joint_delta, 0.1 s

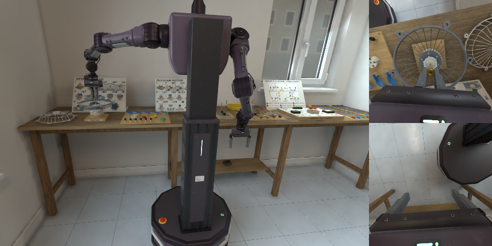R joints -44 -7 28 99 -25 -53 -5, 118 -336 642, 0 0 -100, 0 100 0, 110. L joints 75 67 -90 42 -76 6 51, 444 640 909, 0 0 -100, 26 97 0, 17. Torso joints 791. Base. Camera -989 223 1184, 94 -15 -31, -15 -99 3

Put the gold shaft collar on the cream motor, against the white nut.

L491494500492508504499483 B500500500
